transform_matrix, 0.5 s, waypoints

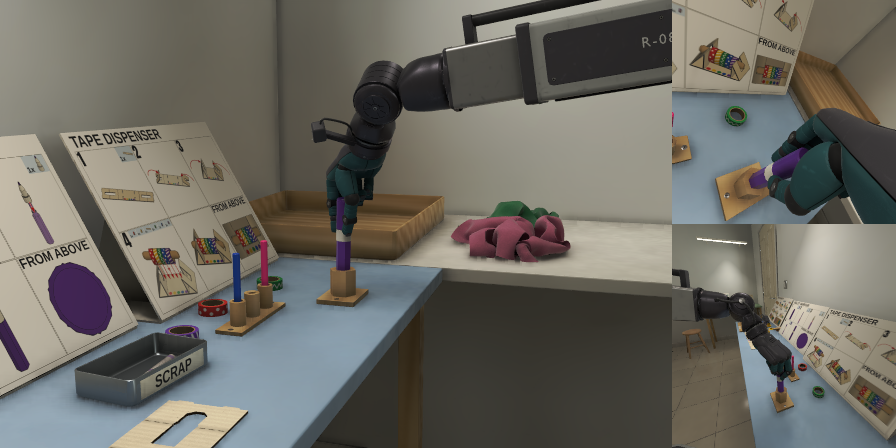R 635 -252 918, 1 1 -100, 43 -90 0, 14, tips 15 33 122, 24 61 123, 6 62 123, -8 29 66, -17 31 58. Base. Camera 516 857 1117, 12 -98 -17, -99 -12 -1
matrix: 0.904 0.427 0.011 0.635 0.427 -0.904 0.009 -0.252 0.014 -0.003 -1.000 0.918; gripper: 0.014; thumb: 0.015 0.033 0.122; index: 0.024 0.061 0.123; middle: 0.006 0.062 0.123; ring: -0.008 0.029 0.066; little: -0.017 0.031 0.058
base: 0.000 0.000 0.000

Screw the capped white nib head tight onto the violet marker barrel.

matrix: 0.799 -0.601 0.009 0.638 -0.601 -0.800 -0.004 -0.253 0.010 -0.002 -1.000 0.918; gripper: 0.000; thumb: 0.021 0.058 0.111; index: 0.022 0.048 0.119; middle: 0.005 0.047 0.116; ring: -0.008 0.029 0.064; little: -0.016 0.031 0.057
